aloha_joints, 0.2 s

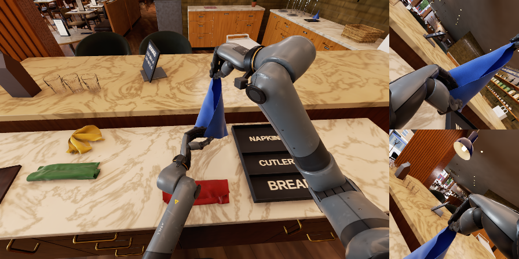R joints 34 34 -14 130 33 -73 24, 587 -90 417, 49 27 -83, 72 40 56, 0, tips 14 41 124, 24 48 124, 6 50 126, -13 48 121. L joints -13 -7 -35 107 -4 -11 80, 536 -74 191, 41 -91 0, -91 -41 -1, 27, tips 17 -25 124, 25 -68 124, 6 -68 125, -15 -69 121. Torso joints 807. Base. Head -3 46. Camera 131 -4 644, 69 -4 -72, -5 -100 0
[-0.223, -0.128, -0.611, 1.875, -0.062, -0.184, 1.405, 0.28, 0.017, -0.025, 0.124, 0.025, -0.068, 0.124, 0.006, -0.068, 0.125, -0.015, -0.069, 0.121, 0.599, 0.600, -0.252, 2.276, 0.579, -1.278, 0.426, 0.00, 0.014, 0.041, 0.124, 0.024, 0.048, 0.124, 0.006, 0.050, 0.126, -0.013, 0.048, 0.121, 0.807, 0.000, 0.000, 0.000, -0.051, 0.801]

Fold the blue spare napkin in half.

[-0.223, -0.127, -0.611, 1.875, -0.062, -0.184, 1.405, 0.20, 0.017, -0.030, 0.124, 0.025, -0.065, 0.124, 0.006, -0.064, 0.125, -0.015, -0.064, 0.121, 0.599, 0.600, -0.252, 2.277, 0.578, -1.279, 0.427, 0.00, 0.020, 0.071, 0.110, 0.022, 0.032, 0.116, 0.006, 0.039, 0.120, -0.013, 0.048, 0.121, 0.807, 0.000, 0.000, -0.001, -0.049, 0.804]
